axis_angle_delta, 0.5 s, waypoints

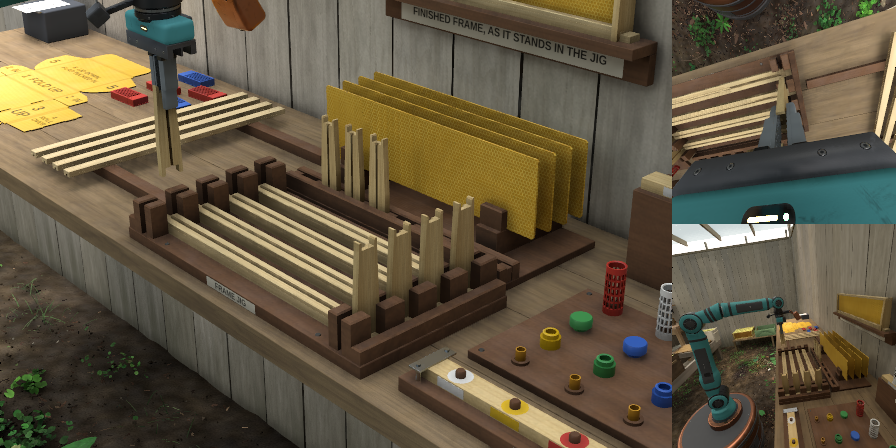R 636 -9 1035, 1 0 -100, 32 95 0, 9. Base. Camera -499 -1037 1550, 76 50 -43, 54 -84 -2

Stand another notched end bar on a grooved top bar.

position: -1.1 0.4 -0.9; rotation: 0.12 0.23 0.97 1.8; gripper: 0.0
